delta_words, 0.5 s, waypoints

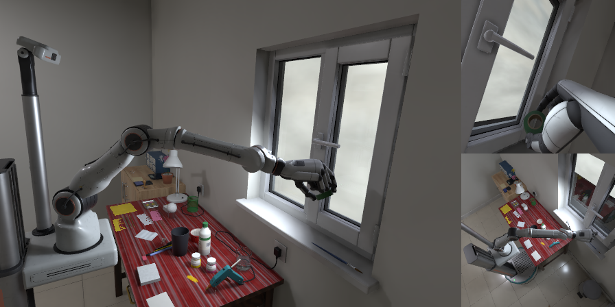R 356 323 904, 61 78 17, 78 -55 -30, 35, tips 21 26 177, 21 102 178, 9 64 89, -14 60 80, -31 60 72. Camera 831, 1 21 98, 100 -5 0

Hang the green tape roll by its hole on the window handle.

R right 11 up 17 away 6 tipnear 4 ccw 1 tipright 4 close 15t501516498i501486498m500500500r500500500l501500500
